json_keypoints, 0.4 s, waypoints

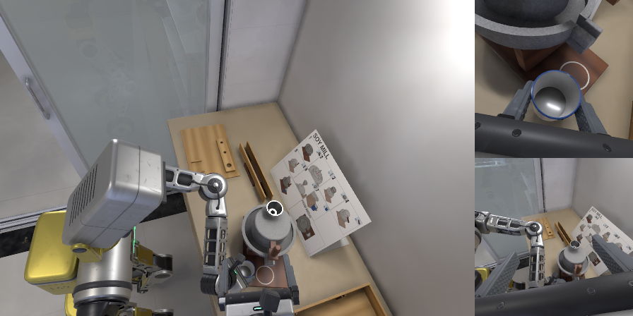R 382 -150 568, 16 89 -42, 97 -7 21, 110. L 449 -41 68, 63 30 -72, 42 -91 -1, 57. Base. Camera 259 -297 1162, 17 55 -81, 98 -14 11
{"right": {"points": [363.5, -257.4, 618.3, 319.1, -145.4, 554.1, 445.8, -154.8, 581.9]}, "left": {"points": [373.1, -76.3, 154.3, 465.0, -75.6, 68.1, 432.7, -5.6, 68.6]}, "base": [0.0, 0.0, 0.000]}

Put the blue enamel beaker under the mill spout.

{"right": {"points": [363.5, -257.3, 618.3, 319.1, -145.2, 554.2, 445.7, -154.6, 582.0]}, "left": {"points": [389.8, -90.6, 144.1, 483.4, -88.7, 61.9, 457.9, -26.7, 61.6]}, "base": [0.3, 0.0, -0.001]}
